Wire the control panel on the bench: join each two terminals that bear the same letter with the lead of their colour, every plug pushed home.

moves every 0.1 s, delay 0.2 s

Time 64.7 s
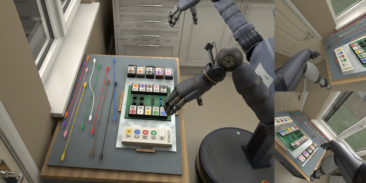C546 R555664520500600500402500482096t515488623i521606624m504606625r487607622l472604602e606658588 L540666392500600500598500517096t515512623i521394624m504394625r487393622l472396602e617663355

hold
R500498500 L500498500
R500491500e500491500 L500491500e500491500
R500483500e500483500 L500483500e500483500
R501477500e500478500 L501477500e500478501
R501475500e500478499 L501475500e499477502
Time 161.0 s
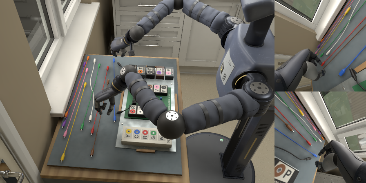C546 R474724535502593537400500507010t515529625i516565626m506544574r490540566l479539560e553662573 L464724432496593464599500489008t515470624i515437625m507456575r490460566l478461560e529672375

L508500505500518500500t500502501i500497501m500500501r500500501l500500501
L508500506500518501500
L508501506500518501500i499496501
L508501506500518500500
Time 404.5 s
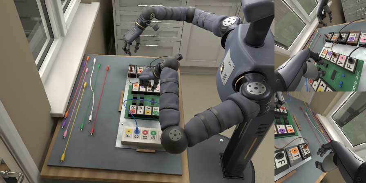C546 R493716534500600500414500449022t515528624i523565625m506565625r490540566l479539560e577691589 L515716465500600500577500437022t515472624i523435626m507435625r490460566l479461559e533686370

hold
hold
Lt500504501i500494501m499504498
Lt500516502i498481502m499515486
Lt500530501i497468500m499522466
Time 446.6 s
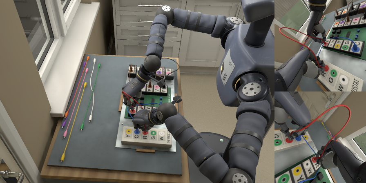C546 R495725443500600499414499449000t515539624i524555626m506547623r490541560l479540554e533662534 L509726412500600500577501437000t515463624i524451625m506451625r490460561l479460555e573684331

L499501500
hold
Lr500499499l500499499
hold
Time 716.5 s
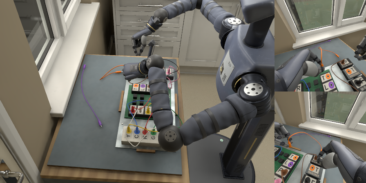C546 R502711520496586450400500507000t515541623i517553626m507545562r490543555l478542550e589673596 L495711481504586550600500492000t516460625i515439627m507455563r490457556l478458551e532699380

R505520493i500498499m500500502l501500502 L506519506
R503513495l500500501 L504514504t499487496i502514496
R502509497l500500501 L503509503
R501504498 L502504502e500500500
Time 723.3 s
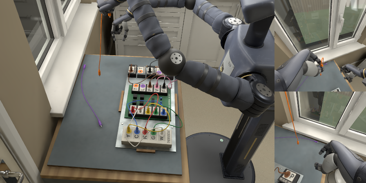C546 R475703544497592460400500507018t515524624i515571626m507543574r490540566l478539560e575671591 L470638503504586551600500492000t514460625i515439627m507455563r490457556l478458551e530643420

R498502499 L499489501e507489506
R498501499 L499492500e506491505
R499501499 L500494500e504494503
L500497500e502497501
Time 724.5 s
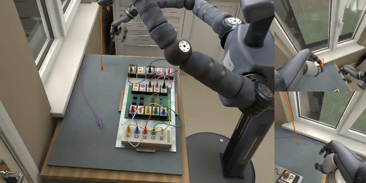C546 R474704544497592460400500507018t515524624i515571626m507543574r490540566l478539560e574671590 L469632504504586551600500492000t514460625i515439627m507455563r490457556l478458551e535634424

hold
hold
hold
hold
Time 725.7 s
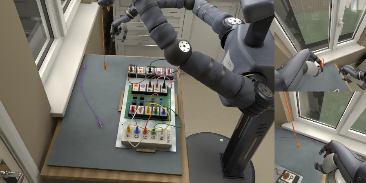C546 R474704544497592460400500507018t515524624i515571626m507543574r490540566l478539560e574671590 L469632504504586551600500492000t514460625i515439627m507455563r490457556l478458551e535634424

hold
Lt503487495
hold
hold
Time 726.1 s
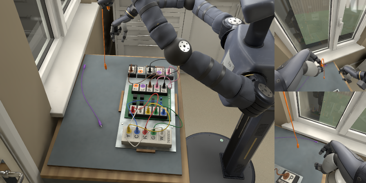C546 R474704544497592460400500507018t515524624i515571626m507543574r490540566l478539560e574671590 L469632504504586551600500492000t514460625i515438627m507455563r490457556l478458551e535634424

hold
hold
hold
hold
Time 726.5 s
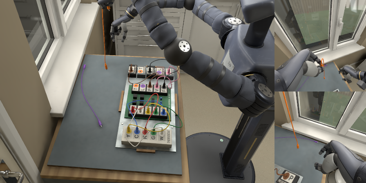C546 R474704544497592460400500507018t515524624i515571626m507543574r490540566l478539560e574671590 L469632504504586551600500492000t515460624i515439627m507455563r490457556l478458551e535634424

hold
hold
hold
hold
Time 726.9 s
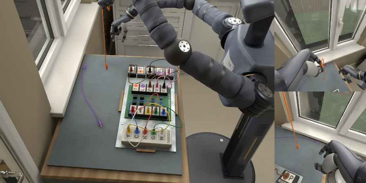C546 R474704544497592460400500507018t515524624i515571626m507543574r490540566l478539560e574671590 L469632504504586551600500492000t515460624i515439627m507455563r490457556l478458551e535634424

hold
R497503495499500500500
R492506490498500499500
R487511483497501498500
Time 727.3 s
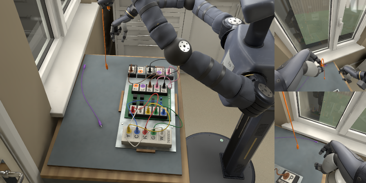C546 R473704544497592460400500507018t515524624i515571626m507543574r490540566l478539560e574671590 L469632504504586551600500492000t515460624i515439627m507455563r490457556l478458551e535634424

R484514479496501497500
R483516477495500497500
R482516476495500498500
R483516476495501498500
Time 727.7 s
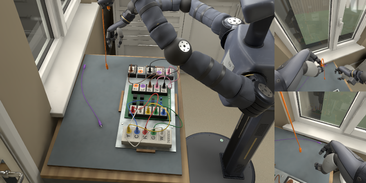C546 R468710536500589455400504508018t515524624i515571626m507543574r490540566l478539560e568673587 L469632504504586551600500492000t515460624i515439627m507455563r490457556l478458551e535634424

R485515477495501498500
R488513478497500499500
R493510480499500499500e489500490
R497508482
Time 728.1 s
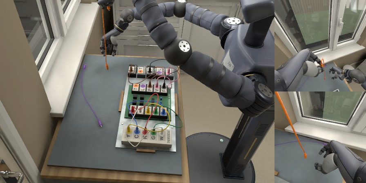C546 R461716526503586449401508508018t515524624i515571626m507543574r490540566l478539560e559677580 L469632504504586551600500492000t515460624i515439627m507455563r490457556l478458551e535634424

R499506483
R500506484
R500505484
R499504486
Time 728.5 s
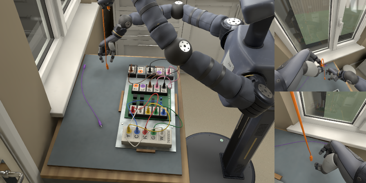C546 R459720518504586448401509508018t515524624i515571626m507543574r490540566l478539560e555678576 L469632504504586551600500492000t515460624i515439627m507455563r490457556l478458551e535635424

R499502488499500500500
R500500491
R500499494
hold
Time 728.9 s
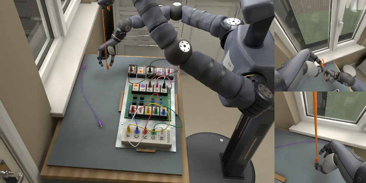C546 R459721512504585448401509508018t515524624i515571626m507543574r490540566l478539560e553678574 L469632504504586551600500492000t515460624i515439627m507455563r490457556l478458551e535635424

R500500499 Lt501487496
hold
hold
hold
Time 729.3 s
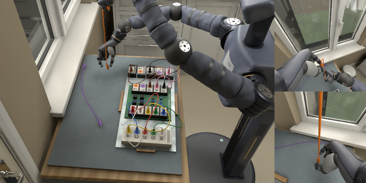C546 R459721511503585448401509508018t515524624i515571626m507543574r490540566l478539560e552678573 L469632504504586551600500492000t514460625i515439627m507455563r490457556l478458551e535635424

R503501500i500499500
R505501501t500504500i500495499m500500499r500500499l500500499
Rt500502500i500497500m499500500r500500501l501500500
Rt500503500i500496500
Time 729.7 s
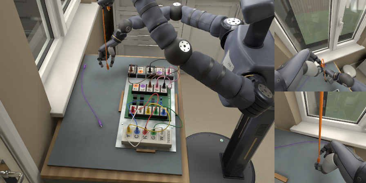C546 R460722511504585448401509508018t515524624i515570626m507543574r490540566l478539560e553678574 L469632504504586551600500492000t514460625i515439627m507455563r490457556l478458551e535635424

Rt500503500r500500501
Ri500496500
Rt500503500i500496500
Rt500503500i500496500
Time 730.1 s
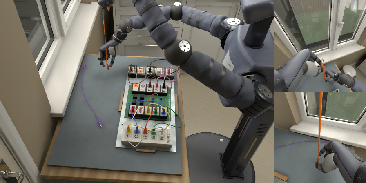C546 R460722511503585448401509508012t515528624i515566626m506543574r490540566l479539560e553679574 L469632504504586551600500492000t514460625i515439627m507455563r490457556l478458551e535635424

Ri500496500
Rt499503500i500496500
Ri500496500
Rt500503500i501495500
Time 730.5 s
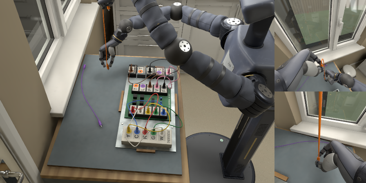C546 R460722511504585448401509508006t515531624i516561626m506543574r490540566l479539560e553679574 L469632504504586551600500492000t514460625i515439627m507455563r490457556l478458551e535635424

Rt500503500i500495500
Rt500501500
Rt501504499i501495498r500500499
Rt501510497i502490496m501500497r500500497l500500498
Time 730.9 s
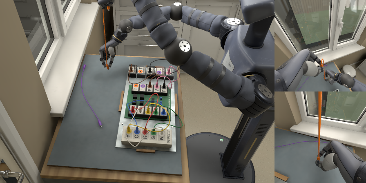C546 R460722511503585448401509508002t515533624i516557626m506543574r490540566l479539560e553679574 L469632504504586551600500492000t514460625i515439627m507455563r490457556l478458551e535635424

Rt502514495i503487494
Ri502487495m500500497r500500497l501500497
Rt502514496i502486495m500500497r500500497
Rt501513496m500500497r500500497l501500498
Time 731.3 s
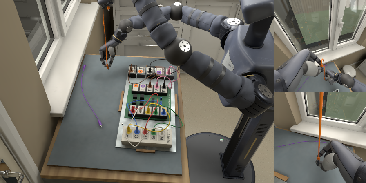C546 R460722511504585448401509508000t515534624i517556625m506543571r490540564l479539558e553678574 L469632504504586551600500492000t514460625i515439627m507455563r490457556l478458551e535635424

Rm500500497r500500497l500500498
hold
Rm500500497r500500497l500500498
hold
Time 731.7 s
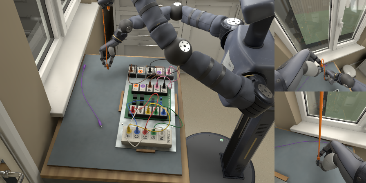C546 R460722511504585448401509508000t515534624i517556626m506543568r490540560l479539555e553679574 L469632504504586551600500492000t514460625i515439627m507455563r490457556l478458551e535635424

Rt503514496m500500497r500501498l500501498
hold
Rt503516494i502484493m500501498r500501499l500501499
R501497501t503520493i503480491r499501499l500501499
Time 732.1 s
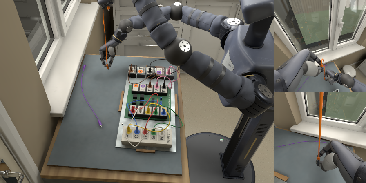C546 R460722511503585448401509508000t515534624i517556626m506543565r490540558l479540553e553679574 L469632504504586551600500492000t514460625i515439627m507455563r490457556l478458551e535635424

R501494502m500501499
R500489503t503520492i504480491r500501499l500501499
R500486503r500501499
R500485504
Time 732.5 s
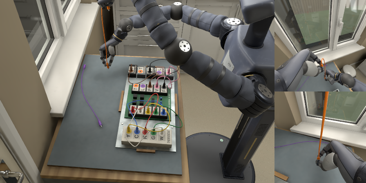C546 R460720512504585448401509508001t515534624i516555625m506545563r490541557l478541552e554678575 L469632504504586551600500492000t514460625i515439627m507455563r490457556l478458551e535635424

R501485504
R501485504
R501486504
R500488503
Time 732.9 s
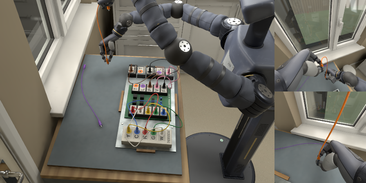C546 R460713513503585448401509508000t515535624i516555625m506545563r490542556l478542551e554676575 L469632504504586551600500492000t514460625i515439627m507455563r490457556l478458551e535635424

R500492502
R500496501
hold
hold
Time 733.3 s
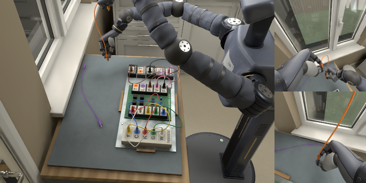C546 R460709514503585448401509508000t515535624i516555625m506545563r490542556l478542551e554674576 L469632504504586551600500492000t514460625i515439627m507455563r490457556l478458551e535635424

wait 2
R502498502e502495501 L501502496
R504495504 L501505493
R506491506501500501500 L500510487e493505477
R509488508501500502500 L501514482
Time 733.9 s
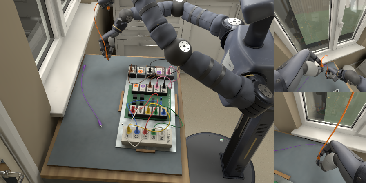C546 R461709515504585448401509508000t515535624i516555625m506545563r490542556l478542551e555673576 L469632503504586551600500492000t514460625i515439627m507455563r490457556l478458551e535635423

R511484511500500502500 L502517477t502485494i503515495
R512483512500500502500 L503519474t501486495i502514496
R512482513 L502521473
R513482513500500502500 L502521474
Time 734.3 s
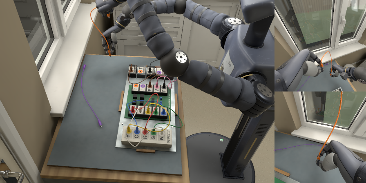C546 R464704519502586448401507508000t515535624i516555625m506545563r490542556l478542551e559671580 L470638496503586551600501493000t514460625i515439627m507455563r490457556l478458551e531639411

R514482513 L503521475
R515482513500499501500 L505522475
R518483511501499502500 L508524478e501515468
R520485509 L511525481
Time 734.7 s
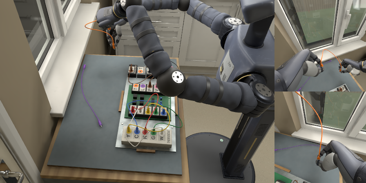C546 R470696524499586448400504508000t515535624i516555625m506545563r490542556l478542551e565669585 L471647485503586551600501493000t514460625i515438627m507455563r490457556l478458551e528646396

R524486507500500501500 L515527484
R527487506500500501500 L518529486
R528487506500500501500 L520530488
R528487505500500501500 L520530489
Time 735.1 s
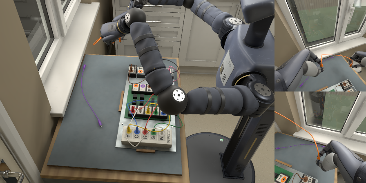C546 R478690529497586449400501507000t515535624i516555625m506545563r490542556l478542551e573668590 L475658476503586551600501493000t514460625i515438627m507455563r490457556l478458551e529653383

R528488504500500501500 L520530489500500499500
R526491503500499501500 L519530490e507512480
R523497500 L517530494
R519504497 L515530499
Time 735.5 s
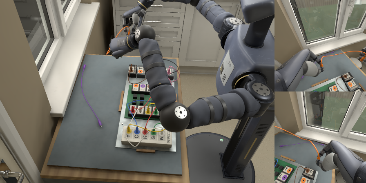C546 R491684531495586449400499508000t515535624i516555625m506545563r490542556l478542551e583668594 L484672471503586551600500493000t514460625i515438627m507455563r490457556l478458551e531661373

R514514493500500500500e513499504 L513530505
R510521489e509501503 L510529509
R508526487 L509530512
R507529486 L509530513
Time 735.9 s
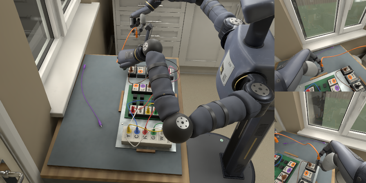C546 R499686530495586449400498507000t515535624i516555625m506545563r490542556l478542551e590668597 L491685470504586551600500493000t514460625i515438627m507455563r490457556l478458551e532667368

R505529485 L508528513
R505528486 L507528513
R504527487 L507527512
R503526490 L505526510e498512506
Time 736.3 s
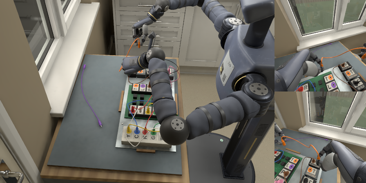C546 R502698524495586449400498507000t515535624i516555625m506545563r490542556l478542551e591670597 L495698476504586551600500493000t514460625i515438627m507455563r490457556l478458551e531674371

R503524491 L504524508e498509507
R502524492 L503524507
R502524492 L503523507
R501522493e496501499 L502522507t503487495
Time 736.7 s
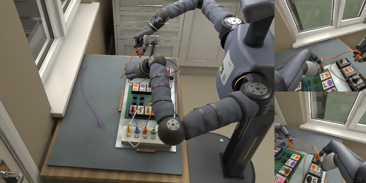C546 R503709519495586449400498507000t515535624i516555625m506545563r490542556l478542551e590673597 L497709480504586551600500492000t514460625i515438627m507455563r490457556l478458551e530679374

R501520494e496503498 L503521506
R501516494e495504498 L502517505
R501513496 L501512504
R500508498 L501508502
